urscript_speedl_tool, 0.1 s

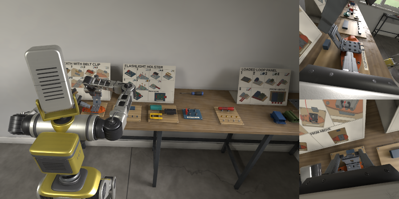R -369 819 1127, 2 87 50, 100 0 -3, 57. L -422 883 1065, 91 41 -5, -6 1 -100, 0. Base. Camera 916, 2 60 80, 100 -4 0

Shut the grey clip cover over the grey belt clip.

speedl(in_tool([0.000, 0.000, 0.000, 0.00, 0.00, 0.00]), a=5) # right
rq_move(126) # right
speedl(in_tool([0.000, 0.000, 0.000, 0.00, 0.00, 0.00]), a=5) # left
rq_move(255) # left
set_base([0.000, 0.000, 0.00])
